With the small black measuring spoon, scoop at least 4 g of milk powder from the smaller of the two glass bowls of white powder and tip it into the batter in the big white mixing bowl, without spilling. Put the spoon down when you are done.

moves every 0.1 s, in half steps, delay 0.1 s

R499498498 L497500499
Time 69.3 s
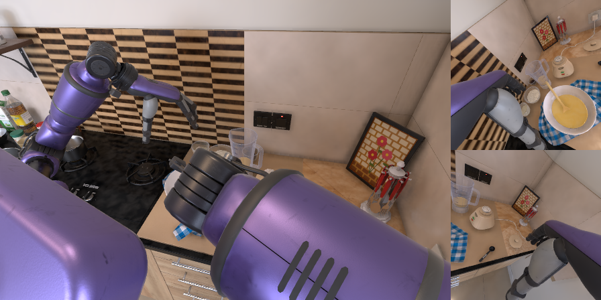C539 R526632328500600500587500550168t526482716i537682718m507683719r478684713l451681680e570557216 L443632452500600500414500450168t526519716i537318718m507317719r478316713l451319680e321638426

R497498499
Li502500500m501500500r500518502l500504502
L497496497i503500500m502500500r501572489l503539511
Li504500500m503500500r503601448l510592492
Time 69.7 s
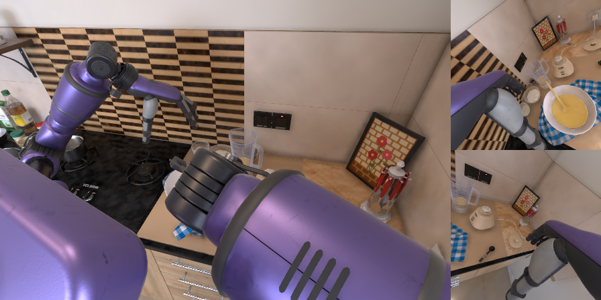C539 R526632328500600500587500550168t526482716i537682718m507683719r478684713l451681680e570557216 L443633452499600500413500450168t526518716i538318718m508317719r478332714l451324683e321638426

Lm503500500r504580408l513602442
Lr504534429l508559422
Lr501505469l502513443
Ll500499481
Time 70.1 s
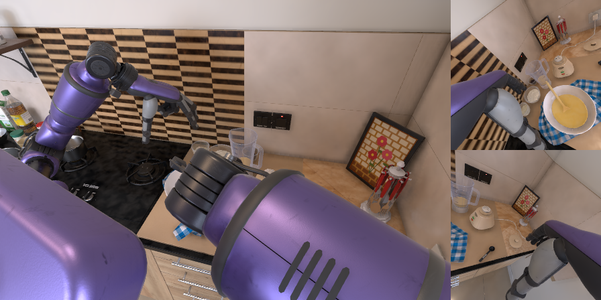C539 R526632328500600500587500550168t526482716i537682718m507683719r478684713l451681680e570557216 L443632452500600500414500450168t526519716i541318718m511317719r483431624l463434619e321638426

Lr500500496l501500496
R497496497 L497496499r500500496l501500497
R497488497e514520503 L497488497r500500496e508474508
R497480499e516522506 L497478497r500500497l500499498e510468509
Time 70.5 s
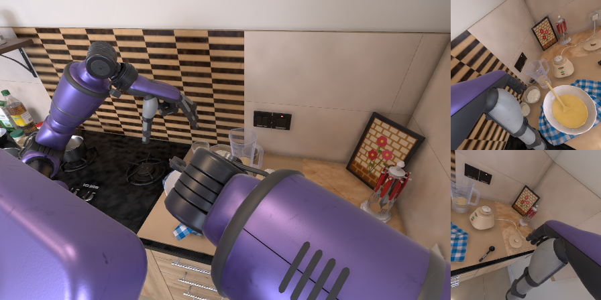C539 R526632328500600500587500550168t526482716i537682718m507683719r478684713l451681680e570557216 L443632452499600500414500450168t526519716i541318718m511317719r483431619l463433607e321638426

R497472499e514514507 L498470496r500499497l500499498e508458509
R497468497e513506505 L498466496l500499498e508450508
R496458500e512498503 L499458498e505442507
R496452500e511494504 L497450497e505434507
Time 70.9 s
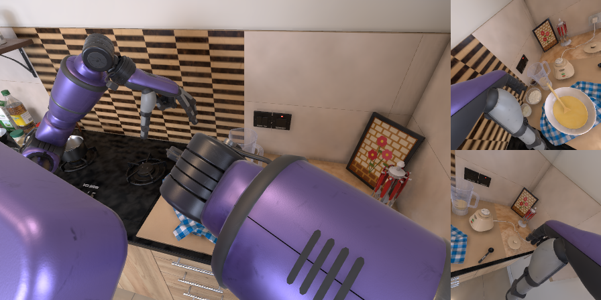C539 R526625328500600500587500550168t526482716i537682718m507683719r478684713l451681680e571557217 L443625452500600500414500450168t526519716i541318718m511317719r483430616l463432605e323635427

R497446497e510490502 L497446497e506430508
R497450497e509488500 L497448499e503432507
R497456499e509488500 L499456498e501436506
R497460499e509490500 L498460496e500438504
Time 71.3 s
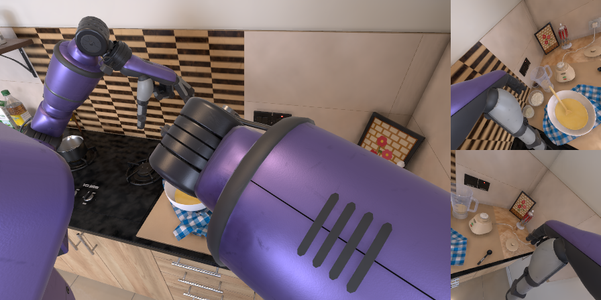C539 R526614328500600500587500550168t526482716i537682718m507683719r478684713l451681680e571551218 L443615452499600500414500450168t526519716i541318718m511317719r483430616l463432604e325625428

R497458499e508486499 L497458499e500438504
R497460499e508486499 L497458497e500438504
R497460499e509488500 L497456497e500436504
R497458499e509486500 L499454498e500434504
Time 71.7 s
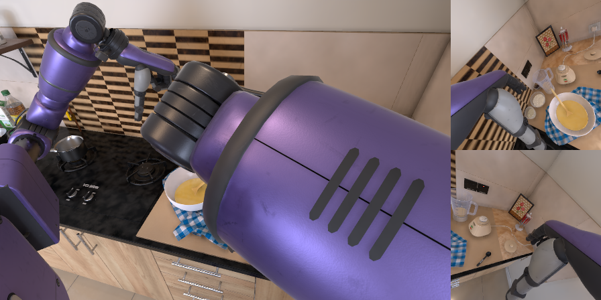C539 R526605328500600500587500550168t526482716i537682718m507683719r478684713l451681680e571545218 L443606451499600500414500450168t526519716i541318718m511317719r483430616l463432604e325617428

R497454499e508482499 L499454498e500430504
R497456497e508482499 L497458497e498434505
R497460497e508486499 L497458497e497438503
R497458499e508486499 L497456497e498434505
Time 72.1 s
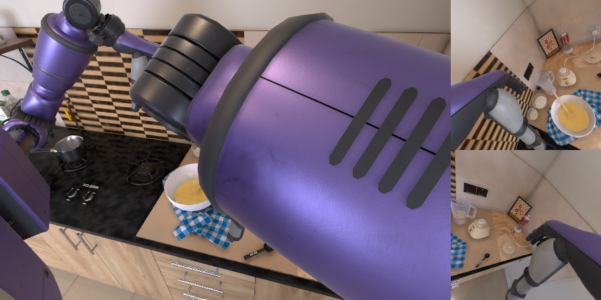C539 R526596328500600500587500549168t526482716i537682718m507683719r478684713l451681680e571538219 L443597452499600500414500450168t526519716i541318718m511317719r483430616l463432604e326608428

R497458499e508486499 L498456496e498432505
R497460497e508486499 L498458496e498434505
R497462497e508486499 L497460497e498436505
R496462500e508488499 L497462497e498438505
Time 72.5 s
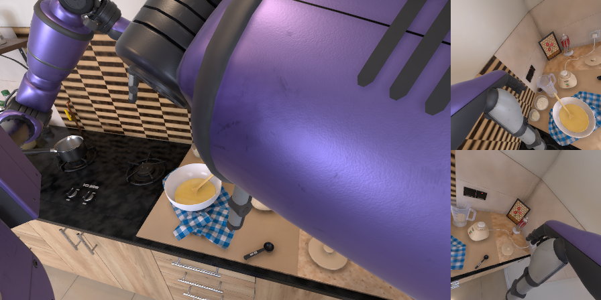C539 R526588328500600500587500550168t526482716i537682718m507683719r478684713l451681680e572532219 L443588452500600500414500450168t526519716i541318718m511317719r483430616l463432604e326600428

R496464500e509490500 L497466499e497440503
R497458499e509486500 L499460498e498434505
R497456499e508482499 L498454496e498430505
R497456497e508484499 L498454495e498430505
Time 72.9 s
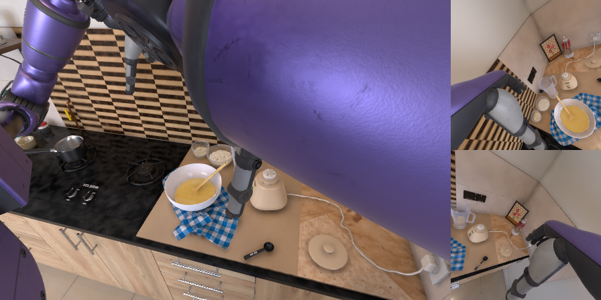C539 R526579328500600500587500550168t526482716i537682718m507683719r478684713l451681680e572526220 L443580452500600500414500450168t526519716i541318718m511317719r483430616l463432604e327593428

R497460497e509486500 L497458497e498434505
R496458500e509486500 L497458499e500432504
R496456500e509484500 L497454499e498430505
R497454497e509484500 L498452496e499428507
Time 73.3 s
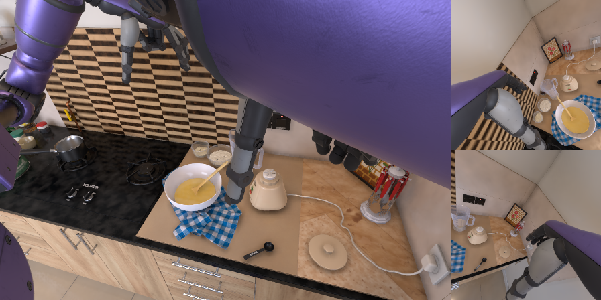C539 R526569328500600500587500550168t526482716i537682718m507683719r478684713l451681680e572517222 L443569452500600500414500450168t526519716i541318718m511317719r483430616l463432604e328582428

R497454497e509486500 L498454495e501428506
R497456497e509490500 L498456496e501432506
R497464499e509494500 L497462497e501438506
R496472500e510500502 L497470497e500446504
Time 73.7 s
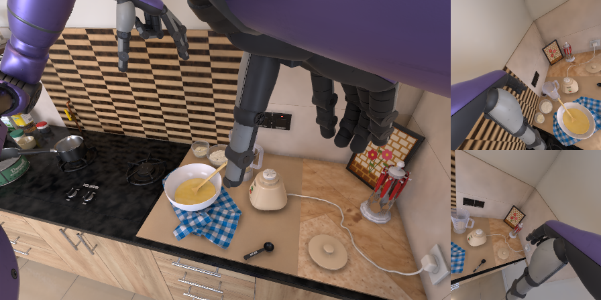C539 R526561328500600500587500550168t526481716i537682718m507683719r478684713l451681680e572513223 L443561452500600500414500450168t526519716i541318718m511317719r483430616l463432604e329576428

R496478500e510510502 L497478497e500454504
R497486497e509518500 L498484496e501460506
Re508524499 L498494496
hold
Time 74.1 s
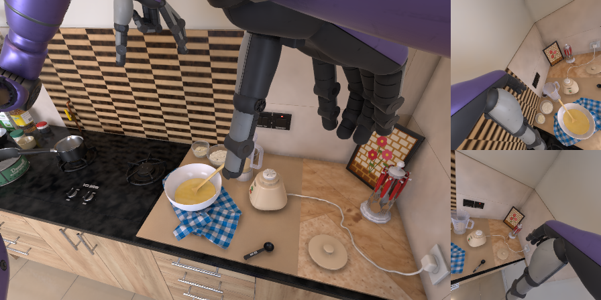C539 R526557328500600500587500550168t526481716i537682718m507683719r478684713l451681680e573512224 L443557452500600500414500450168t526519716i541318718m511317719r483430616l463432604e330573428

hold
R496496500
hold
hold
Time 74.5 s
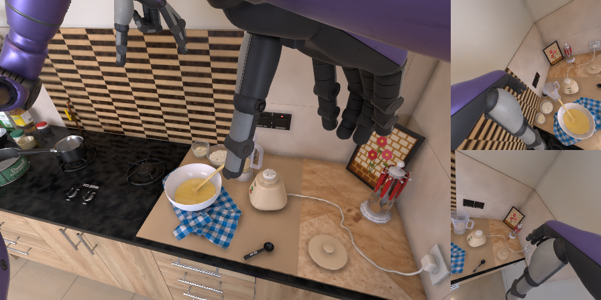C539 R526557328500600500587500550168t526482716i537682718m507683719r478684713l451681680e573513225 L443558452499600500414500450168t526519716i541318718m511317719r483430616l463432604e331572428

Le506478508
Le513486510
Le513486510
Le513486510
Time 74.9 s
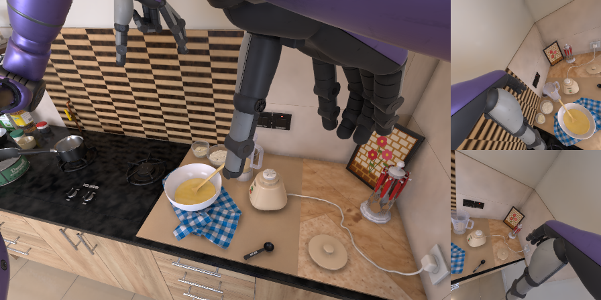C539 R526557328500600500587500550168t526482716i537682718m507683719r478684713l451681680e573513225 L443557452500600500414500449168t526519716i541318718m511317719r483430616l463432604e333574429

Le516486511
L504496485500506500500t500494502i500510501m500507500e523490512
L521498458500516500500t500488502i500515501m500512500e523484514
L536498434500526500500i500513500m500512500e515470515
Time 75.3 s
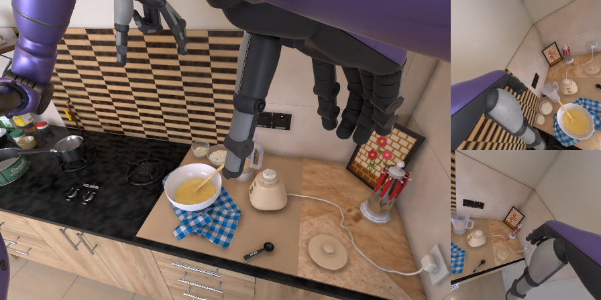C539 R526557328500600500587500550168t526481716i537682718m507683719r478684713l451681680e573513225 L444557450500600500412500452165t526515717i541326720m511322719r483430616l463432604e337577429

L541496423500530500500t500489500i500511500m500512500e509460516
L541494423499532498500t500491499i500512500m500512500
L540496426498532496500t500491499i500512500m500512500
L540500426498532495500t500489500i500511500m500512500
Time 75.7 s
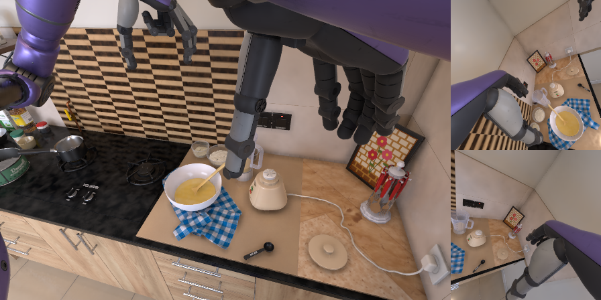C539 R526557328500600500587500549168t526481716i537682718m507683719r478684713l451681680e572513225 L454557434497600502404498474132t527499718i541343720m511339719r483430616l463432604e340572432

L540500426495532493500t500488500i500512500m500512500e525482513
L540498426495532493500t500488500i500512500m500512500e537492514
L541496430495530493500t500489500i500512500m500512500e548498516
L540496432494530492500t500489500i500512500m500512500
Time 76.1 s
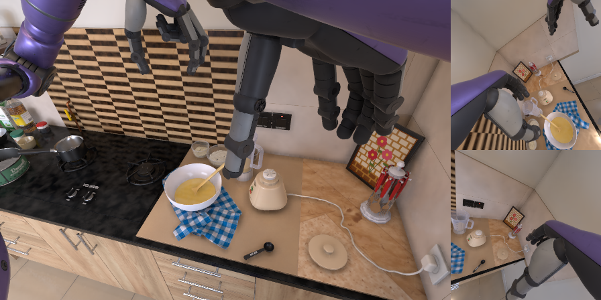C539 R526557328500600500587500549168t526482716i537682718m507683719r478684713l451681680e572513225 L463558419496600503400496498101t527485718i541359719m511355719r483430616l463432604e342564435

L542496431494532492500t500490500i500512500m500512500e574514515
L546496430495532493500t500490500i500512500m500512500e588520516
L547496429495534493500t500490500i500512500m500512500e604530513
L549498428495534493500t500490500i500512500m500512500e615540508
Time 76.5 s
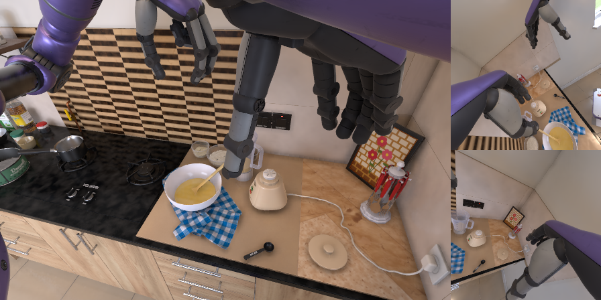C539 R526557328500600500587500549168t526481716i537682718m507683719r478684713l451681680e572513225 L473557405497600502402497522072t527471718i541375720m511371719r483430616l463432604e355562438

L548506431496534495500t500490500i500511500m500512500
L545514432496534495500t500489500i500506500m500510500
L544524437496532495500t500489500i500503500m500505500
L544536441497530497500t500489500m500503500
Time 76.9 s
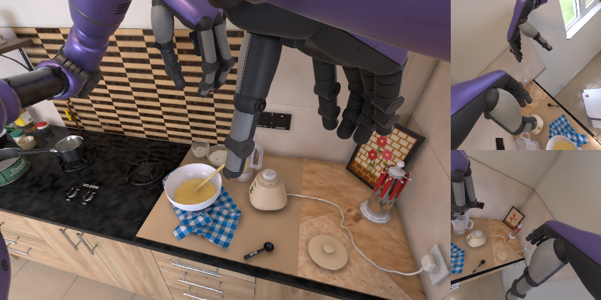C539 R526557328500600500587500549168t526482716i537682718m507683719r478684713l451681680e572513225 L484560390499600502412498547045t527458718i541387720m511386719r483430616l463432604e376568440

L540552447497526497500t500498499i500503499m500503499r500500499l501500499
L536564453498524496500t500491497i500506498m500507498r500499496l501499496
L529574461498520496500t500498500i500501500m500501500r500499500l501500500
L525580467497518497500t500492499i500502500m500502499r500499498l500500498
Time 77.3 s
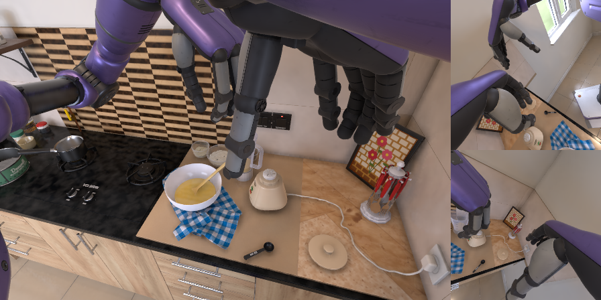C539 R526557328500600500587500550168t526482716i537682718m507683719r478684713l451681680e572513225 L493572380499600502423498564029t527448716i541392718m511392718r483430613l463431602e388576437

L521584473496514495500t501489498i499504499m500503499r500500495l500499496
L516588478498512496500t500502500i500498500m500498500r500500501l500500502
L515590480498510496500t499507502i501495501m500495502l500500503
L513588481498510496500e505560472
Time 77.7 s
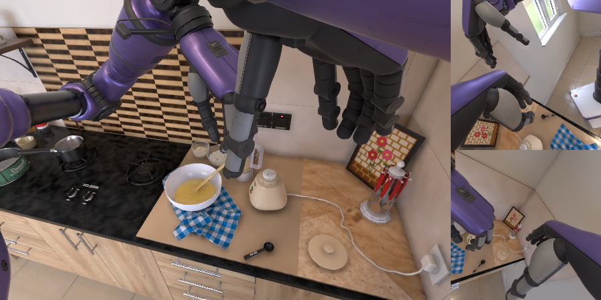C539 R526557328500600500587500550168t526481716i537682718m507683719r478684713l451681680e573513225 L498591374499600501430499572026t527444716i541392718m511391718r483430613l463431602e389587433

L513588481499510498500r500500502l501500501
L515588480501510497500
L515588480501510497500
L514586483499508498500
